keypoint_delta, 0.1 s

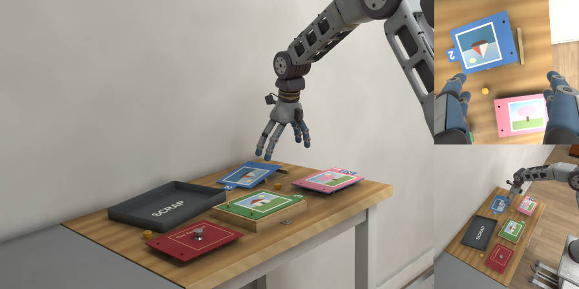R 168 389 1494, -9 97 21, 81 -5 59, 126, tips 19 -77 145, 18 77 145, -18 77 145, -18 -77 145. Base. Camera 492, -1 24 97, 100 6 0

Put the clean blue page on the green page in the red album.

R473502517491493551531509443t500500500i500499500m500499500r500500500 B500500500
